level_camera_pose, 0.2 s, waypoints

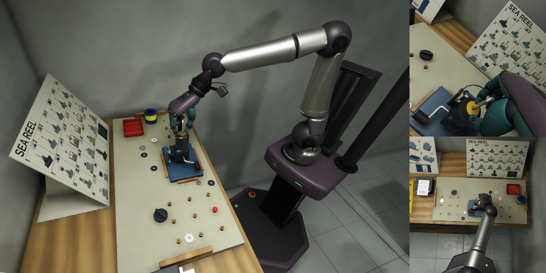R -35 456 562, 3 100 -6, -88 -1 -47, 8, tips 13 31 123, 15 64 124, 7 43 69, -10 40 62, -21 40 56. Base. Camera 1484, 6 64 77, 100 -9 0
R491614391503600494412499453008t500500500i500500500m500500500r500500500l500500500 B500500500

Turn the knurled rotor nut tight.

R492614391497600493402499519000t505511497i502488497m500500496r500501496l500500497
